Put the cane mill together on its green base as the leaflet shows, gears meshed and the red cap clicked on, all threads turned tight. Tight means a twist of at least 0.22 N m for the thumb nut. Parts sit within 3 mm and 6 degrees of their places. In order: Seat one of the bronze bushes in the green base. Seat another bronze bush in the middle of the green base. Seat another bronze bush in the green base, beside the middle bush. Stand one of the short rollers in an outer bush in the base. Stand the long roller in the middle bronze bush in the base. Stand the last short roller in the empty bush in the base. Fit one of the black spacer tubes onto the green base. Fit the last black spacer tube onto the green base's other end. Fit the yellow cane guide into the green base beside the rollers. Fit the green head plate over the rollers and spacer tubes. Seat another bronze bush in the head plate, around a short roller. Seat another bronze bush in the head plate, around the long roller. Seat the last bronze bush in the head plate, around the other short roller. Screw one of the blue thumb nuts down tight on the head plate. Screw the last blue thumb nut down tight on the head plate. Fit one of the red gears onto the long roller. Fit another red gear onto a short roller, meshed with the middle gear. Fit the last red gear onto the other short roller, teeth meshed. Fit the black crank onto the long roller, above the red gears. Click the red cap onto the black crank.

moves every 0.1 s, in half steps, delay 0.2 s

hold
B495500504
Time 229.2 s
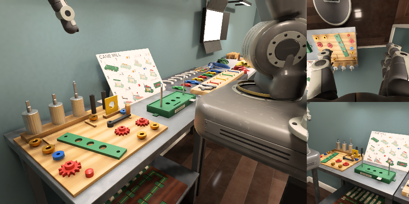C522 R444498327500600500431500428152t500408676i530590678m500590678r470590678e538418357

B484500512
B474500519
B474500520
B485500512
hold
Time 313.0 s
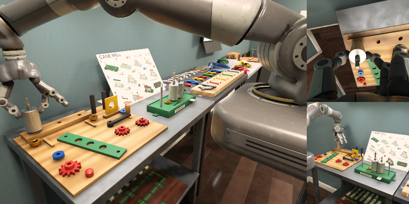C522 R392567394500600500576500566042t500465675i530610669m500531678r470612667e485481366

R517392513500514500500r500492505
R531394523500518500500i500498501r500492504
R546406536500522500500i500494503r500495502
R561426548500524500500e544424512
R573450558501526498500i500494503r500497501
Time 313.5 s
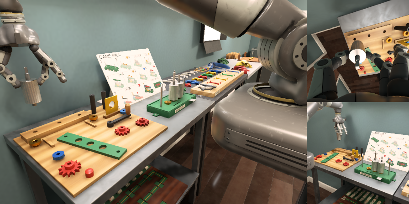C522 R397539399500600500583500556042t500465675i530607671m500531678r470599675e490469366

R582472564501528498500i500494503
R586492565500528500500
R586506565500526500500i500495502
R583514567501526498500
R583518567501528498500
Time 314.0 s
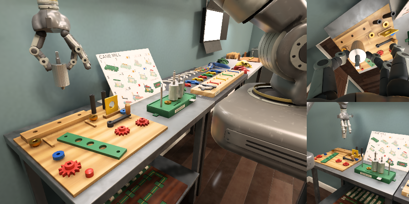C522 R418531415499600500594501533042t500465675i530598675m500531678r470595676e503449368

R583518567501528498500
R584516565500526500500
R584516565500526500500
R582516564501526498500
R583516567501528498500
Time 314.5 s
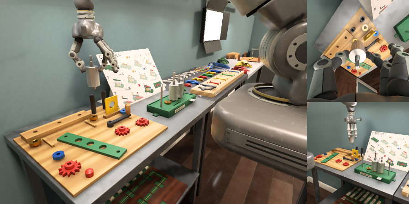C522 R441537434499600500600501508042t500465675i530595676m500531678r470595676e513440372

R584518565500528500500
R584518565500528500500
R582516564500526500500
R582516564501526498500
R586518564501526498500
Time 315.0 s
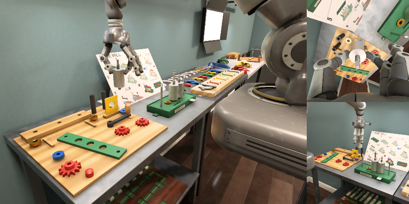C522 R462543450500600500599500483042t500465675i530595676m500531678r470595676e519438378

R587518560500528500500
R591518554500528500500
R593516545502526501500
R599516532502524499500
R601514510501522498500e533482507
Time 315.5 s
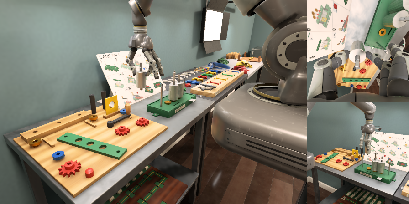C522 R488550468500600499590500456042t500465675i530595676m500531678r470595676e523438386

R599512482500518500500
R588512467500512500500
R570518464500506500500
R547522474
R522520488501502498500
